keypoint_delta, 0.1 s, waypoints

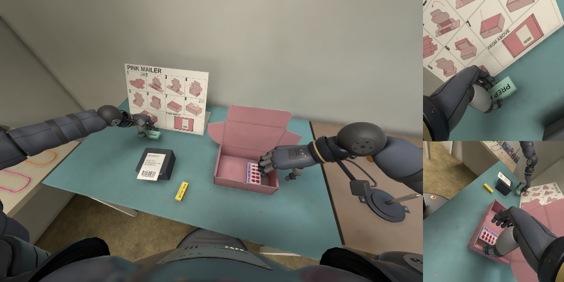R 207 427 192, 0 100 0, -98 0 19, 61, tips 15 8 124, 21 85 126, 4 85 125, -13 85 121, -28 87 109. L -311 524 466, 0 100 0, -25 0 -97, 35, tips 16 -20 125, 21 -70 126, 4 -70 126, -13 -68 122, -28 -67 109. Base. Head 2 52. Camera 1372, 0 79 62, 100 0 0

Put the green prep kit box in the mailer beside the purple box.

R500500500496501501505501499t500499500i500500500m500500500r500500500l500501500 L500485501504500513497500484t500488498i500507499m500504499r500502499l500500500 B500500500 E499500
